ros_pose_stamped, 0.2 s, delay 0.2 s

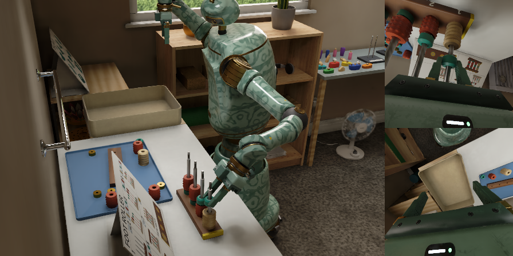R 351 -102 411, 1 0 -100, -1 100 0, 110. L 301 732 128, 65 14 -75, -21 98 0, 32. Base. Camera 522 1743 933, -14 -87 -47, -99 16 1
right_pose: {position: {x: 0.3511, y: -0.1015, z: 0.4105}, orientation: {x: -0.004, y: 1.000, z: -0.002, w: 0.004}}
right_gripper: {position: 0.1100}
left_pose: {position: {x: 0.3009, y: 0.7317, z: 0.1278}, orientation: {x: -0.097, y: 0.931, z: 0.037, w: 0.351}}
left_gripper: {position: 0.0323}
base: {forward: 0.0000, left: 0.0000, turn_left: 0.000}

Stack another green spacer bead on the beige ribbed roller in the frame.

right_pose: {position: {x: 0.3514, y: -0.1014, z: 0.4109}, orientation: {x: -0.004, y: 1.000, z: -0.002, w: 0.003}}
left_pose: {position: {x: 0.3001, y: 0.7316, z: 0.1010}, orientation: {x: -0.098, y: 0.930, z: 0.037, w: 0.351}}
left_gripper: {position: 0.0224}
base: {forward: -0.0001, left: -0.0001, turn_left: 0.000}
